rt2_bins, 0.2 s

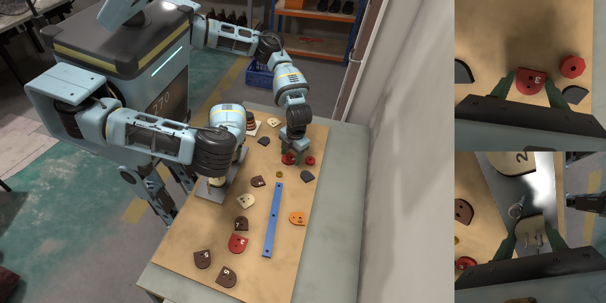R 266 62 52, 0 0 -100, -100 1 0, 59. L 487 150 26, 0 0 -100, 84 -54 0, 65. Base. Camera 546 -603 840, -27 62 -73, 93 37 -4

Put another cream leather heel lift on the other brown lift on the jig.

0 128 128 127 128 128 128 84 128 128 126 128 128 126 151 128 128 128
